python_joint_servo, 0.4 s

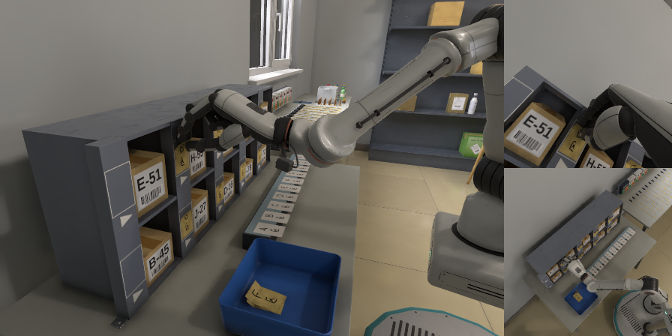R joints -46 19 105 -150 60 127, 693 450 306, 84 17 -52, 51 10 85, 1, tips 21 54 176, 33 77 177, 9 77 177, -14 57 94, -30 56 84. Torso joints 378. Base. Camera 249 925 485, 48 -80 -36, -85 -52 1
arm.servo_j([-0.809, 0.331, 1.837, -2.610, 1.053, 2.211])
arm.gripper.move(0.001)
arm.move_thumb(0.021, 0.054, 0.176)
arm.move_index(0.033, 0.077, 0.177)
arm.move_middle(0.009, 0.077, 0.177)
arm.move_ring(-0.014, 0.057, 0.094)
arm.move_little(-0.030, 0.056, 0.084)
torso.move(0.378)
base.move(0.000, 0.000, 0.000)

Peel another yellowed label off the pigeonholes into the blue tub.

arm.servo_j([-0.813, 0.341, 1.858, -2.627, 1.076, 2.225])
arm.gripper.move(0.004)
arm.move_index(0.034, 0.080, 0.178)
arm.move_middle(0.010, 0.080, 0.179)
arm.move_ring(-0.014, 0.058, 0.094)
